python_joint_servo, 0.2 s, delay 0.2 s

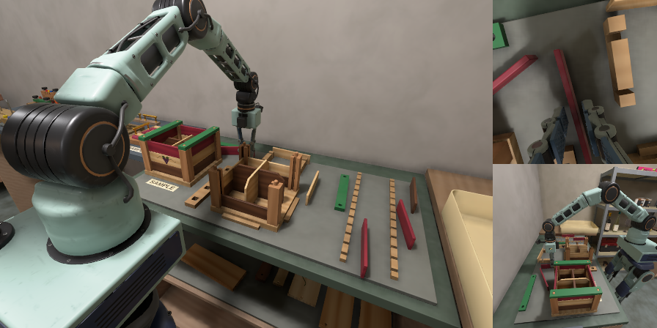R joints -10 59 -11 68 11 54 -6, 655 51 57, 0 0 -100, 7 -100 0, 23. Torso joints 417. Base. Camera -140 -348 496, 78 40 -48, 45 -90 -1
arm.servo_j([-0.182, 1.031, -0.184, 1.184, 0.195, 0.942, -0.096])
arm.gripper.move(0.023)
torso.move(0.417)
base.move(0.000, 0.000, 0.000)

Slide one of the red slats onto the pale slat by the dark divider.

arm.servo_j([-0.181, 1.035, -0.183, 1.183, 0.195, 0.940, -0.096])
arm.gripper.move(0.008)
